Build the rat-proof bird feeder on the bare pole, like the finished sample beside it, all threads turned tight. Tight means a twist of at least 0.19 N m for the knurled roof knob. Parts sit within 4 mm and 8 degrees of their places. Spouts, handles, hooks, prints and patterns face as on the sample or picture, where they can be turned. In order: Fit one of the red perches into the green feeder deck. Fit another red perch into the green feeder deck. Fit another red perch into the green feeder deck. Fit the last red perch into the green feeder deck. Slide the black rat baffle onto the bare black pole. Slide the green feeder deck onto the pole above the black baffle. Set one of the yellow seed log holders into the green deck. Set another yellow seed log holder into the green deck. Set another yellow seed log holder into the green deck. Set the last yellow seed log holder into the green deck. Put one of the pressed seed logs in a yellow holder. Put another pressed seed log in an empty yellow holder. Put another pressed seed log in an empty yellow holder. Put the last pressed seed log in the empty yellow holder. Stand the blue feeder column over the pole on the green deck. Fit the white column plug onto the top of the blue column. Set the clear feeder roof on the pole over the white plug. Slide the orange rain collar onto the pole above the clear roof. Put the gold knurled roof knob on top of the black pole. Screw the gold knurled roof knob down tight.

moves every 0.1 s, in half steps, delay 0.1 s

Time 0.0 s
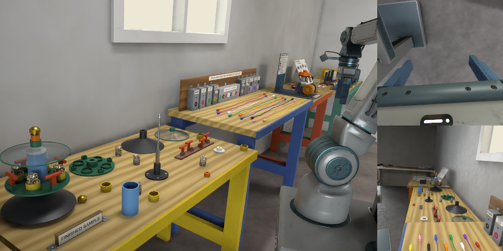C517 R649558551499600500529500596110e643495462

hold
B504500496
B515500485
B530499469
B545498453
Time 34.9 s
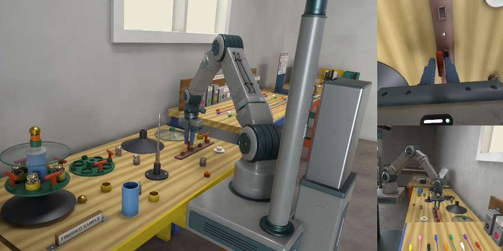C517 R509633610499600501581501441018e536517549

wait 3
R500482500
R496464499
R484438491500496500500
R465428478500490500500
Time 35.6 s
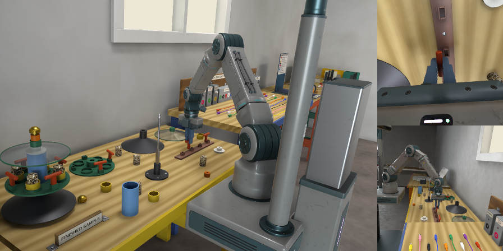C517 R509630610499600501580501440010e536515547

R434430459500482500500
R408444442500476500500
R390462430500470500500
R387476429500466500500
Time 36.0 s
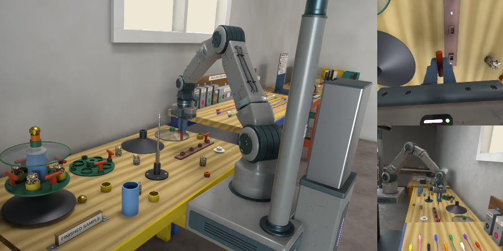C517 R497617602499600501586501449010e534509539

R385488428500462500500
R385494428500458500500
R385498428499456502500e460512489
R387500429499456502500e458516492
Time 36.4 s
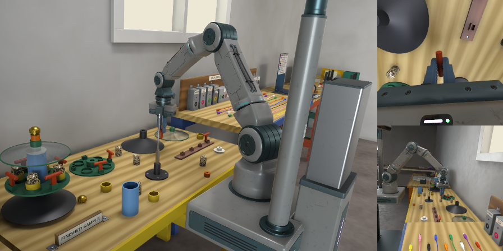C517 R477614589499600501595501469010e525508533

R387502429497456501500e454522493
R385504428500454500500e446526491
R384504430500452500500
R386506431500454500500
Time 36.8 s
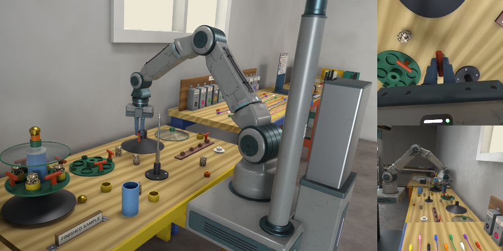C517 R452614573499600500600501504010e516512531

R386510431499456502500
R385512428499458502500
R386514431500458500500
R384518430502460501500
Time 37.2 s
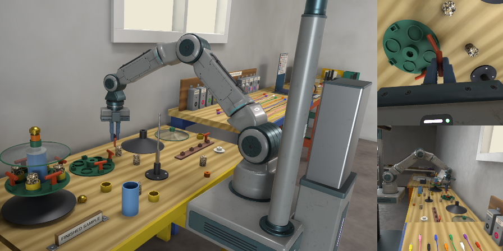C517 R429616559499600499594501535010e503521529

R385526432502466501500
R391530434499470502500
R407536444499476502500
R428538457499482502500
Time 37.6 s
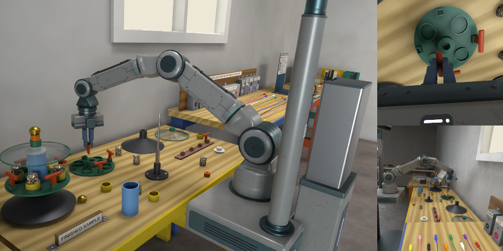C517 R406620545499600500582501557010e488536523

R458536475
R480530489500496500500
R496516499
R500506500
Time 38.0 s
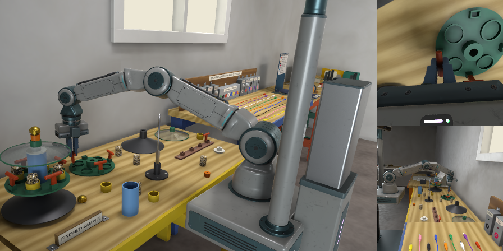C517 R396627539499600499577501564010e480548520

hold
hold
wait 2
R503502499502502501500
R503506497
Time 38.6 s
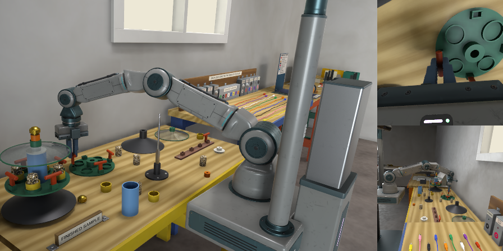C517 R396628539499600499577501564010e479548520

R503508497502502501500
R500512500
R500512500
R500514500
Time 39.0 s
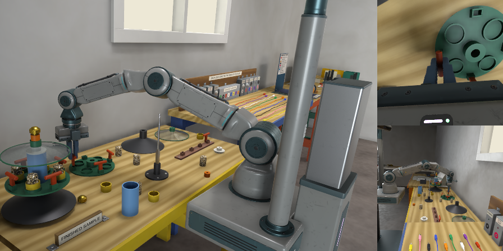C517 R396629538499600501578501563010e480548519

R500512500
R500512500
R499512502
R500512500
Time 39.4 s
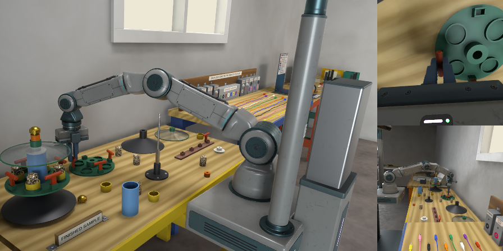C517 R396632538499600501578501563010e479549519

R500514500
R502514501
R502514501
hold
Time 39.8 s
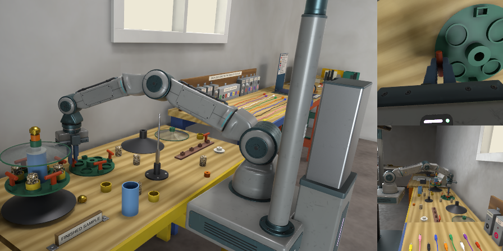C517 R396634538499600501578501563010e479550519

hold
R500506500
R500502500500500500510
R500500500500500500508
hold
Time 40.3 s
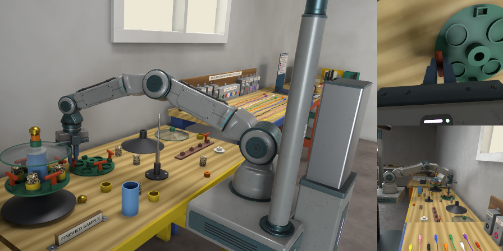C517 R396634538499600500578501563020e479550520

hold
R500496500
R500482500
R502462501
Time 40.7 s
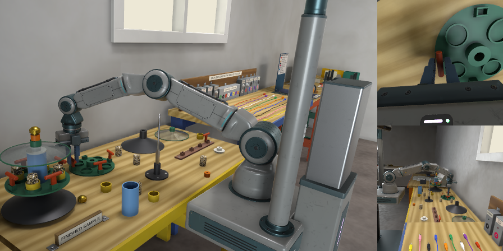C517 R396634538498600501578501563018e479550520

R512436508500504500500
R527420520500508500509e532444513
R554420541500512500500e551426525
R577434559500516500500e565418532
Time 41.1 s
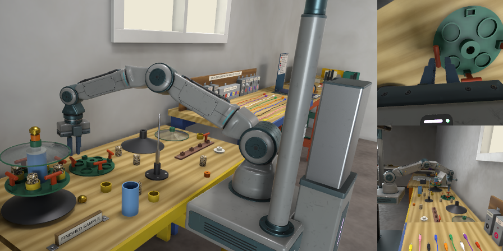C517 R398623540498600501579501561023e482543520

R596456572500522500500e573420533
R604474579500526500500
R608490582501528498500
R608498582499528497500
